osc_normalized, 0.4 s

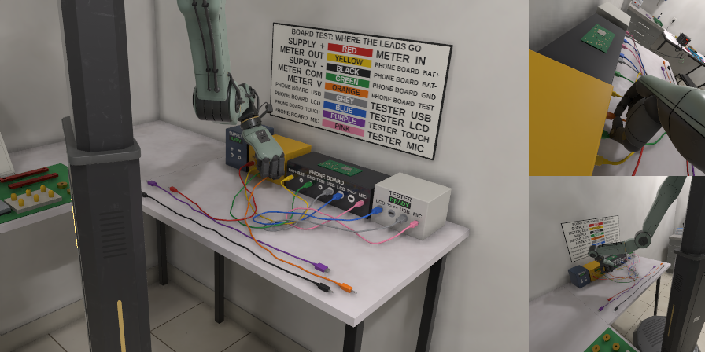R 397 352 37, 9 12 -99, 23 -97 -9, 0, tips 20 44 129, 25 62 131, 8 53 81, -13 50 73. Base. Camera -195 -1003 643, 36 85 -38, 93 -38 3

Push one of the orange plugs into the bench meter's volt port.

[0.048, 0.032, 0.010, 0.000, 0.000, 0.000, 1.00, 0.003, 0.007, 0.000, 0.006, -0.009, -0.004, 0.000, 0.003, -0.027, 0.000, 0.006, -0.013, 0.000, 0.000, 0.000]
